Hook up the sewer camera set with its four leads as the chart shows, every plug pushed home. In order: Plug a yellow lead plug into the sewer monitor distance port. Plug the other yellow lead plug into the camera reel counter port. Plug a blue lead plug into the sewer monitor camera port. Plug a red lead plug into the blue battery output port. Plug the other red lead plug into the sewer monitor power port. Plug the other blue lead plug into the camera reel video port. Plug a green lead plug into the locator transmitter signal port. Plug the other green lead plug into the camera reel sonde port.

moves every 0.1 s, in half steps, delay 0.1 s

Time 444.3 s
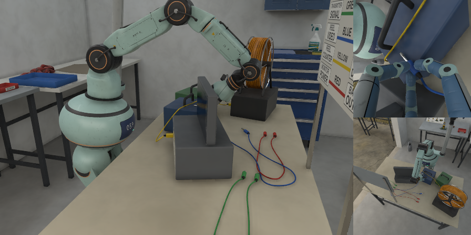C520 R529593536434567534561574471011t500487644i513504644m487504644e503498532

R499520502i495502498m504502499
Ri495503499m504504500
Rt500501500i497504500m502505501
R497516503
hold
R497514503
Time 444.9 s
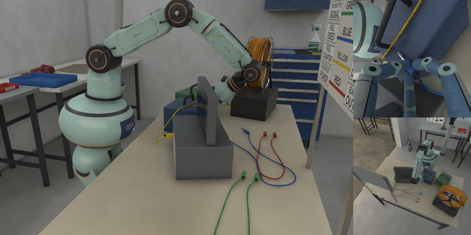C520 R529595536434567535560574472013t500483645i513502643m488500642e504500532

R497506503
R497498503
R499494502t500501500i498504500m501505501
R503496499i498502500m501504501
R503502499t500499501
R503510499i498501500m501502500
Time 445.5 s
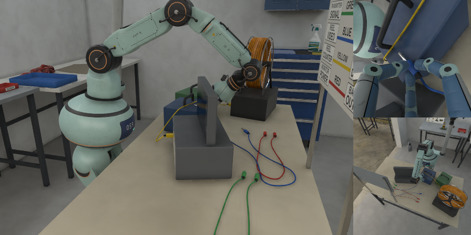C520 R529593536434567534561574471013t500485644i514506644m487505644e503499532

R500516500i499501500
R500516500i499502500m501503500
R500514500t500502499m500505502
Ri500501501m499505502
R497512503i501500500m498504502
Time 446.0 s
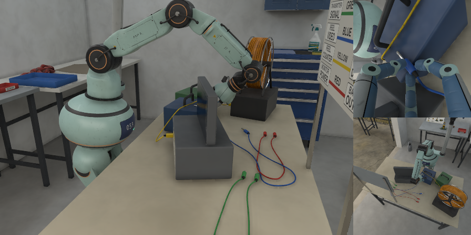C520 R530595536434567535561574472016t500480646i513507644m487504643e504501531

Ri499500500
Rt500506499i497499499m502502501
R497508503i497499499
R497506503m502502500
R497502503t500506498
